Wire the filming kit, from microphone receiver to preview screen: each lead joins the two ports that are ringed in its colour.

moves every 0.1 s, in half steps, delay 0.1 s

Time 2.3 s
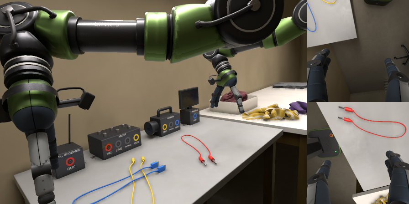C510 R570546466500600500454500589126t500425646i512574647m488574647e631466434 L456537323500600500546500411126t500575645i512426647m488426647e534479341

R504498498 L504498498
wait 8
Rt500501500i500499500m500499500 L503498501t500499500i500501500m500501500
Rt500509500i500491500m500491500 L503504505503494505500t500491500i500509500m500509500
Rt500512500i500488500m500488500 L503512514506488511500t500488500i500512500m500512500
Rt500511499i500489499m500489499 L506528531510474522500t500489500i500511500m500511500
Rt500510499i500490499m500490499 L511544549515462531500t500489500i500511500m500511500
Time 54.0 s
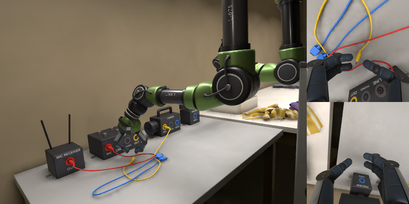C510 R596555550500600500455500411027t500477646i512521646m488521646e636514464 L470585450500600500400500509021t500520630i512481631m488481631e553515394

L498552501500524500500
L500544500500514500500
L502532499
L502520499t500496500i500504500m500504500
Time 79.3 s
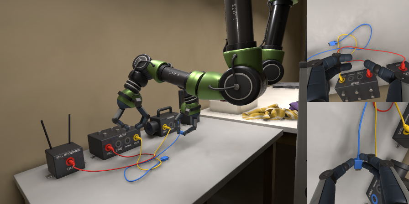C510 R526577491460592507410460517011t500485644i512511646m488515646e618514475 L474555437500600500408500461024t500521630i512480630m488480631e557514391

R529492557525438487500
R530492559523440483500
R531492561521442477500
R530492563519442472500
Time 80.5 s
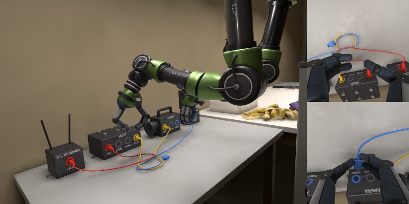C510 R539575524489599505434497425011t500485644i512511646m488515646e614513479 L474555437500600500408500461024t500521630i512480630m488480631e557514391

R482518530
R486514519
hold
hold
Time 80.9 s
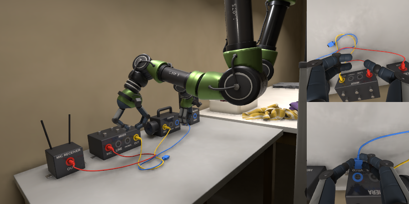C510 R535578529490599506437498423011t500485644i512511646m488515646e610512481 L474555438500600500408500461024t500521630i512480630m488480631e557514391

R502500499
hold
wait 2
R497500504498500501500
R491500509t500520490i500484493m500482492
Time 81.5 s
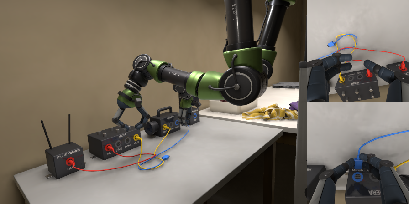C510 R535578529489599506437498423011t500485644i512511646m488515646e610512481 L474555437500600500408500461024t500521630i512480630m488480631e557514391

R485500518496500502500
R479498523496498502500
R478498526497498504500
R477496524
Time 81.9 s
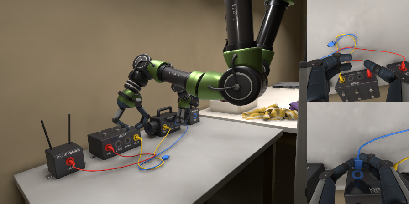C510 R532579532489599504437496422011t500486644i512511646m488515646e606511483 L474555437500600500408500461024t500521630i512480630m488480631e557514391

R479494523500500504500
R479492523502502504500
R478490521503502505500
R478492521
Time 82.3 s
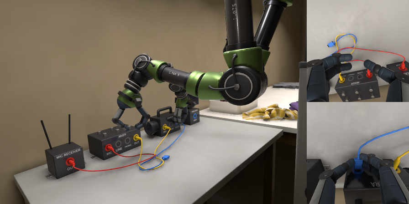C510 R529578535487599504437495423011t500486644i512512646m488515646e603510485 L475555437500600500408500461024t500521630i512480630m488480631e557514391

R482492517
hold
hold
hold
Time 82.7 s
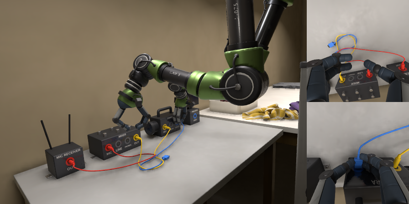C510 R529578536488599503437495423011t500486644i512512646m488515646e602510486 L475555437500600500408500461024t500521630i512480630m488480631e557514391

R478490519504500507500t500528484i500477488m500474488
R476488522505502509500t500532481i500474486m500471486
R473488526t500532480i500473486m500471485
R473488531505502509500
R473490531
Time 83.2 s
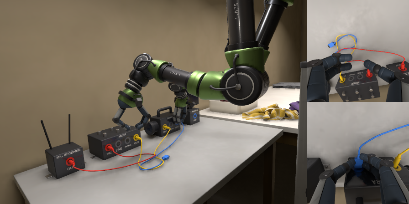C510 R529579536486599503437494423010t500487643i512512646m488516646e602510486 L475555437500600500408500461024t500521630i512480630m488480631e557514391

R474490532507502508500
R474492532
R478492530506502506500
R482494521505502504500
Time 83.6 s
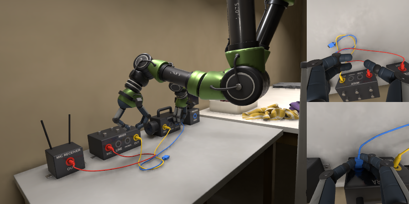C510 R529579536485599503437493423010t500487643i512512646m488516646e602510486 L475555436500600500408500461024t500521630i512480630m488480631e557514391

R490496510503502501500
R496498502502502499500
R501498497499500498500
R503498496
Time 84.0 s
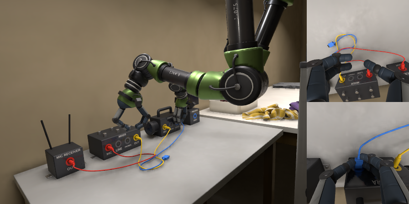C510 R529579536486599503437494423010t500487643i512512646m488516646e603510485 L474555438500600500408500461024t500521630i512480630m488480631e557514392

hold
hold
hold
Rt500528484i500476488m500473487
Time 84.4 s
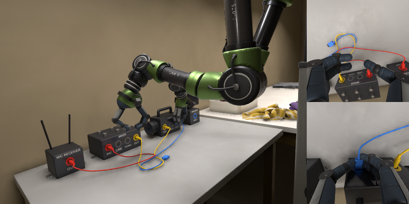C510 R529579536486599503437494423010t500487643i512512646m488516646e603510485 L474555438500600500408500461024t500521630i512480630m488480631e557514392

Rt500513494i500489495m500486494
Rt500495501i500505500m500502499
Rt500489502i500511501m500507500
Rt500488502i500513501m500508500
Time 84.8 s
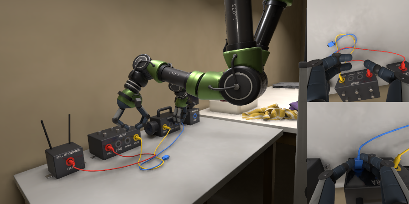C510 R529579536486599503437494423018t500482644i512516646m488518646e604510485 L474555437500600500408500461024t500521630i512480630m488480631e557514391

Rt500491502
Rt500497501i500504500m500503500
hold
Rt500501500i500499500m500499500
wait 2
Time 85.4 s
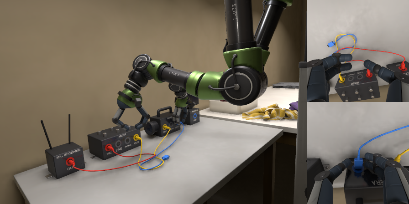C510 R529579536486599503437494423032t500475646i512524647m488523646e604510485 L474555437500600500408500461024t500521630i512480630m488480631e557514391

hold
R505494497
R511484492
R519472480498500501500
R526460468498504501500
R525456459496514502500t500503499i500498500m500499500
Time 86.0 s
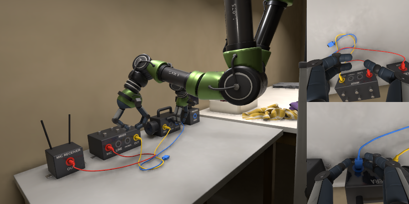C510 R531576534486599503437493423032t500475646i512524647m488523646e607511483 L474555438500600500408500461024t500521630i512480630m488480631e557514391

R517460452496528505500t500506498i500496499m500496499
R504474450494542510500t500502500i500499500m500499500
R490490448492558518500t500499500
R478504448491568525500t500498501
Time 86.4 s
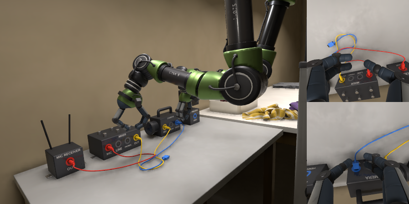C510 R533570526483598503425489435026t500478645i512522646m488521646e610512481 L474555437500600500408500461024t500521630i512480630m488480631e557514391

R474510448488574532500
R472514449487576535500m500501500
R473514451482578533500
R472512454480578529500
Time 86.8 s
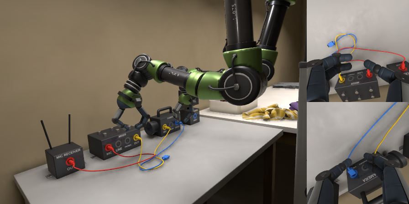C510 R528572517467594507408470474028t500477645i512522646m488522646e612513479 L474555438500600500408500461024t500521630i512480630m488480631e557514391

R471512456474580523500
R471512456472580515500
R471512456468582508500
R470510457468580499500
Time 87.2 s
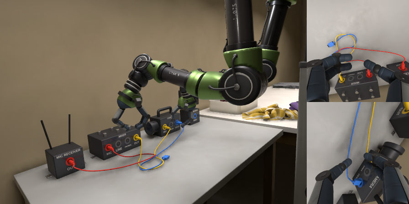C510 R523574509460591511412458523029t500477645i512522646m488522646e611513479 L474555437500600500408500461024t500521630i512480630m488480631e557514391

R469510456467580493500
R470510457469574485500
R472508461472566481500
R475506468476552481500
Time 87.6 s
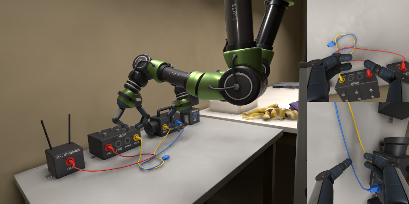C510 R518576502470595511431471566029t500477645i512522646m488522646e603511482 L474555437500600500408500461024t500521630i512480630m488480631e557514391

R485504476481538483500
R491502484489522488500
R498500492494510494500
hold
